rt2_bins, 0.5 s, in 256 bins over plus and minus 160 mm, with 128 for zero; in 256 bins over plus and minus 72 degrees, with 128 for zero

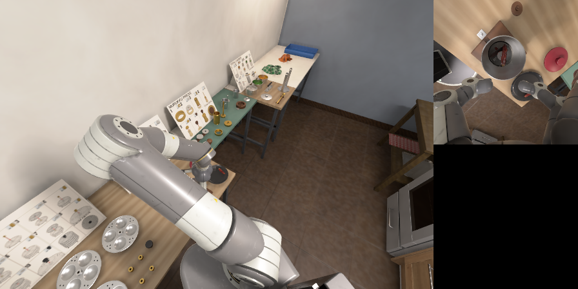R 484 -20 153, 15 3 -99, 95 -29 14, 45, tips 0 -35 158, 30 125 157, 0 33 160, -30 124 157. Base. Camera 10 122 975, 61 -30 -74, -44 -90 0

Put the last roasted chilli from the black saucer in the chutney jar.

0 133 51 104 123 124 123 177 128 128 128 128 128 128 128 128 128 128 128 128 128 128 128
